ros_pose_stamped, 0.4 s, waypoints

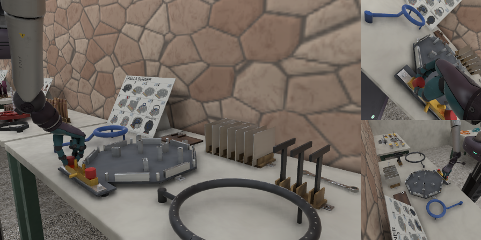R 199 -93 878, 0 1 -100, 84 55 0, 21, tips 14 28 124, 24 64 125, 6 64 125, -11 43 56, -22 42 51. Base. Camera 157 -1024 1189, 41 89 -22, 91 -42 -2
pose: {position: {x: 0.1988, y: -0.0929, z: 0.8783}, orientation: {x: -0.476, y: -0.879, z: -0.002, w: 0.002}}
gripper: {position: 0.0208}
thumb: {thumb_x: 0.0143, thumb_y: 0.0284, thumb_z: 0.1243}
index: {index_x: 0.0245, index_y: 0.0645, index_z: 0.1251}
middle: {middle_x: 0.0061, middle_y: 0.0640, middle_z: 0.1248}
ring: {ring_x: -0.0105, ring_y: 0.0429, ring_z: 0.0562}
little: {little_x: -0.0222, little_y: 0.0417, little_z: 0.0511}
base: {forward: 0.0000, left: 0.0000, turn_left: 0.000}

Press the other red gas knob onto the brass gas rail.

pose: {position: {x: 0.1991, y: -0.0935, z: 0.8804}, orientation: {x: -0.477, y: -0.879, z: 0.000, w: 0.002}}
gripper: {position: 0.0355}
thumb: {thumb_x: 0.0142, thumb_y: 0.0193, thumb_z: 0.1245}
index: {index_x: 0.0247, index_y: 0.0738, index_z: 0.1253}
middle: {middle_x: 0.0061, middle_y: 0.0734, middle_z: 0.1252}
ring: {ring_x: -0.0106, ring_y: 0.0421, ring_z: 0.0576}
little: {little_x: -0.0211, little_y: 0.0409, little_z: 0.0514}
base: {forward: 0.0000, left: -0.0001, turn_left: 0.000}
